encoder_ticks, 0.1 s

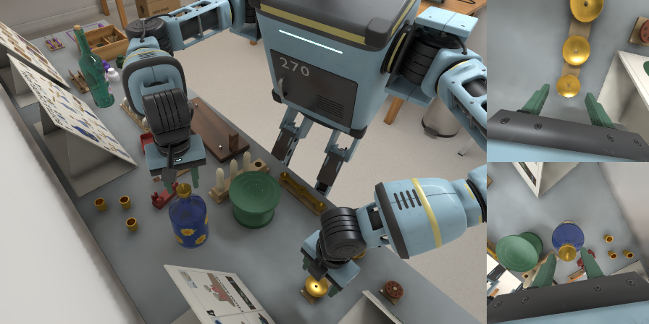R joints 110 15 -82 76 -94 95 6, 560 -55 214, -1 1 -100, 82 -58 -1, 46. L joints 121 47 -124 101 -89 61 38, 487 283 65, -1 0 -100, 24 97 0, 68. Torso joints 434. Base. Camera 831 309 776, -54 -40 -74, -61 79 2
3302,2216,1112,2908,977,3134,2111,46,3425,2578,632,3193,1030,2743,2484,68,434,0,0,2048

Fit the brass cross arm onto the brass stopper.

3332,2213,1130,2907,1002,3167,2114,46,3425,2578,632,3193,1030,2742,2484,68,434,0,0,2048
